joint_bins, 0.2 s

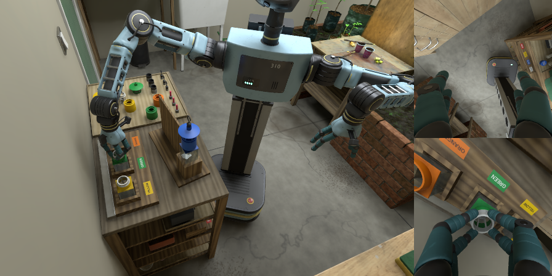R joints -31 123 -3 89 -55 53 107, 447 -502 944, 6 1 -100, 35 94 3, 14, tips 20 -15 128, 19 15 130, -19 17 130, -19 -16 130. L joints 90 80 -72 133 -78 103 -36, 340 278 1069, 0 0 -100, 0 -100 0, 112, tips 19 66 131, 19 -66 131, -19 -66 131, -19 66 131. Torso joints 718. Base. Camera 984 -88 1708, -67 -9 -74, -19 98 5

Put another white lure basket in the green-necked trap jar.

128 128 128 128 128 128 128 72 128 114 133 128 149 136 128 149 136 128 107 136 128 128 128 128 128 128 128 255 128 128 128 128 128 128 128 128 128 128 128 128 128 128 128 128
